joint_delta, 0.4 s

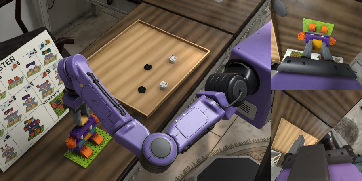R joints 135 30 46 60 91 118 -172, 594 -303 301, 0 0 -100, -52 -85 0, 94. L joints 147 101 50 100 -44 -139 69, 388 556 144, 0 0 -100, -24 97 0, 30. Torso joints 640. Camera -311 977 1069, 51 -49 -71, -69 -73 0

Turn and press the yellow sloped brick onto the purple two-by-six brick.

L501506494503485511492470
